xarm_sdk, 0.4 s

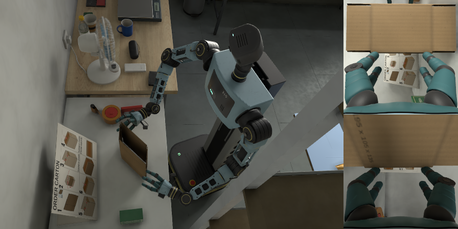R 562 -161 123, 96 27 0, 0 0 100, 84, tips 18 -50 131, 19 50 132, -19 51 131, -19 -50 131. L 530 154 120, 65 -76 0, 0 0 -100, 88, tips 19 52 131, 19 -52 131, -19 -52 131, -19 52 131. Base. Camera 718 558 1489, -28 -44 -85, -91 39 10
right.set_servo_cartesian([562.0, -161.4, 122.8, 89.9, 0.1, 105.5])
right.set_gripper_position(638)
right.move_thumb(18.0, -50.0, 131.5)
right.move_index(18.6, 50.0, 131.6)
right.move_middle(-18.6, 50.6, 131.4)
right.move_ring(-18.6, -50.1, 131.3)
left.set_servo_cartesian([529.7, 153.5, 119.9, -90.2, 0.0, -139.5])
left.set_gripper_position(672)
left.move_thumb(18.9, 52.2, 131.2)
left.move_index(18.6, -52.3, 130.8)
left.move_middle(-18.6, -52.1, 131.1)
left.move_ring(-18.6, 52.0, 130.9)
base.move(0.0, 0.0, 0.0)

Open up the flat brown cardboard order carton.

right.set_servo_cartesian([562.2, -162.0, 120.0, 89.8, 0.2, 105.6])
right.set_gripper_position(643)
right.move_thumb(18.9, -50.3, 131.1)
right.move_index(18.6, 50.5, 131.5)
right.move_middle(-18.6, 51.0, 131.3)
right.move_ring(-18.6, -50.0, 131.3)
left.set_servo_cartesian([529.4, 154.8, 117.3, -90.1, -0.1, -139.4])
left.set_gripper_position(538)
left.move_thumb(19.5, 48.7, 131.3)
left.move_index(18.6, -48.3, 131.8)
left.move_middle(-18.6, -52.6, 131.6)
left.move_ring(-18.6, 52.5, 131.4)
base.move(-0.2, -0.1, 0.0)
